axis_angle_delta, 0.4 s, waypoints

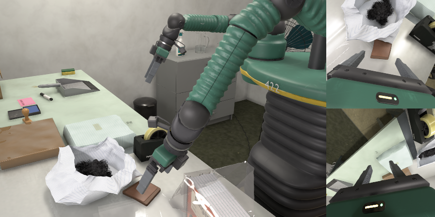R 416 -506 224, 45 -13 -88, 32 95 3, 60. L 594 -17 78, 23 -41 -88, -87 -49 0, 107. Base. Camera 848 614 572, -38 -84 -38, -91 41 -1

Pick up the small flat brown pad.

right position: 0.0 -0.3 -0.3; rotation: -0.58 0.10 0.81 2.9
left position: 0.0 0.0 0.1; rotation: -0.20 -0.97 0.10 0.3
base: 0.0 -0.1 0.0
